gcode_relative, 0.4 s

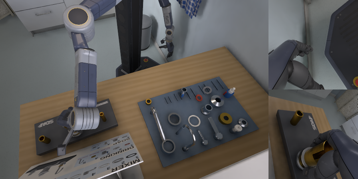R 231 -745 873, 0 0 -100, -95 -30 0, 51, tips 15 13 124, 21 79 126, 4 80 125, -12 73 122, -27 76 109. L 82 239 436, -49 0 -87, -87 0 49, 96, tips 15 12 123, 21 -106 124, 4 -106 125, -13 -107 122, -28 -104 102. Base. Camera 543 -718 1505, -33 38 -86, 76 65 0

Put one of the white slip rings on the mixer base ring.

T1 G91 G1 X0.2 Y-0.1 Z-0.3 A0.0 B0.0 C0.0 S58.3
T1 M100 (thumb) 0.7 -7.0 0.0
T1 M100 (index) 0.4 5.4 0.2
T1 M100 (middle) -0.3 6.4 0.1
T1 M100 (ring) 0.0 4.2 0.0
T1 M100 (little) -0.1 4.2 0.0
